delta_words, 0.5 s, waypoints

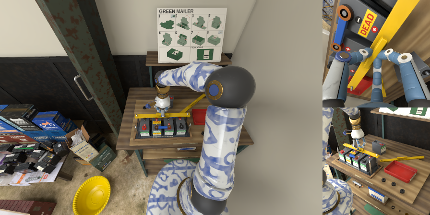R 7 560 459, 0 100 0, -3 0 100, 8, tips 0 -16 145, 7 7 143, -6 7 143. Base. Camera 1549, 0 74 67, 100 0 0

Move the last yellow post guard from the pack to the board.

R up 26 ccw 1 close 8t500513494i497490496m503490496 B500500500
